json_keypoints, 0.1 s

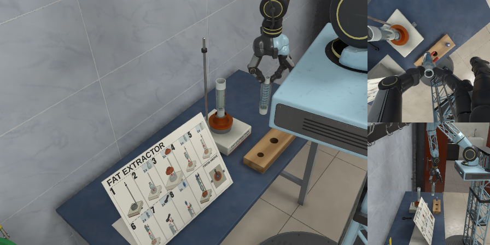R 362 -248 330, 2 -6 -100, -80 -60 2, 13, tips 0 -19 175, 30 98 175, 0 17 177, -30 94 176. Camera -6 755 1033, 46 -61 -65, -83 -55 -7
{"arm": {"points": [359.5, -241.1, 450.3, 375.2, -238.2, 330.2, 349.0, -257.7, 330.7], "thumb": [0.0, -19.1, 174.7], "index": [30.3, 98.0, 175.3], "middle": [0.0, 16.8, 177.0], "ring": [-30.3, 94.5, 176.4]}}

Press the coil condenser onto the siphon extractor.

{"arm": {"points": [383.3, -237.0, 485.0, 393.1, -237.3, 365.0, 377.0, -249.3, 365.4], "thumb": [0.0, 4.7, 163.6], "index": [30.3, 98.5, 175.0], "middle": [0.0, -19.9, 156.7], "ring": [-30.3, 94.9, 176.1]}}
